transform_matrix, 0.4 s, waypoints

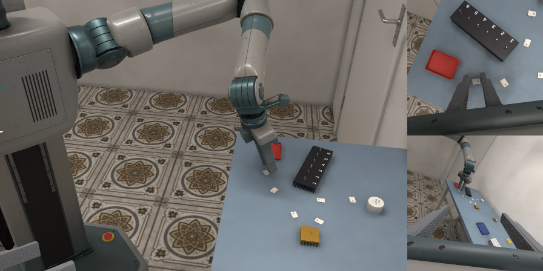R 614 -101 265, -9 97 -23, 88 18 43, 128. L 434 531 31, 8 31 -95, 97 -26 0, 28. Camera 1089 -144 792, -67 46 -58, 57 82 0
right matrix: -0.460 0.883 -0.089 0.614 0.161 0.182 0.970 -0.101 0.873 0.432 -0.226 0.265; gripper: 0.128
left matrix: 0.242 0.967 0.083 0.434 0.914 -0.256 0.315 0.531 0.325 0.000 -0.946 0.031; gripper: 0.028

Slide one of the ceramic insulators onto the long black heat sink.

right matrix: -0.461 0.883 -0.089 0.614 0.160 0.182 0.970 -0.102 0.873 0.433 -0.225 0.265
left matrix: 0.242 0.967 0.085 0.434 0.915 -0.257 0.312 0.531 0.324 0.002 -0.946 0.013
